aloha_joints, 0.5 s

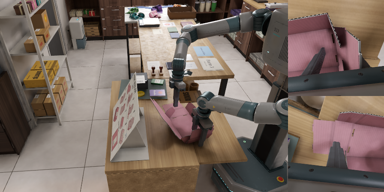R joints 73 33 -90 90 77 -74 58, 653 -149 51, 6 12 -99, 0 99 12, 0. L joints 72 26 -92 84 73 -76 60, 653 121 14, 5 -2 -100, 2 100 -2, 69. Torso joints 819. Base. Camera 1201 866 938, -26 -77 -58, -94 33 -1
[1.253, 0.449, -1.606, 1.470, 1.267, -1.333, 1.045, 0.54, 1.279, 0.573, -1.562, 1.564, 1.337, -1.283, 1.014, 0.00, 0.819, 0.000, 0.000, 0.000]

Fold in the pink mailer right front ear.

[1.245, 0.427, -1.628, 1.450, 1.235, -1.337, 1.069, 0.54, 1.231, 0.746, -1.600, 1.951, 1.222, -1.306, 1.246, 0.00, 0.817, 0.000, 0.000, 0.000]
